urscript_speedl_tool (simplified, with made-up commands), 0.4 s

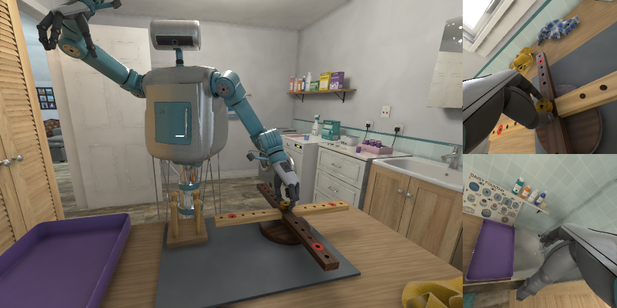R -450 -139 643, 0 100 0, -35 0 -94, 96, tips 15 -12 123, 21 106 124, 4 106 125. L 178 327 614, 1 100 -1, -49 1 87, 18, tips 17 -24 124, 15 -70 125, 6 -44 74. Base. Camera 431, 0 25 97, 100 0 0

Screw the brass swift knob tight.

right: speedl(in_tool([0.000, 0.000, 0.000, 0.00, 0.00, 0.00]), a=5)
right: rq_move(0)
right: set_thumb([0.000, 0.000, 0.000])
right: set_index([0.000, 0.000, 0.000])
right: set_middle([0.000, 0.000, 0.000])
left: speedl(in_tool([-0.002, 0.003, 0.003, -0.02, 0.03, 1.92]), a=5)
left: rq_move(250)
left: set_thumb([0.002, -0.024, -0.008])
left: set_index([0.003, 0.024, -0.009])
left: set_middle([0.000, 0.000, -0.009])
set_base([0.000, 0.000, 0.000])
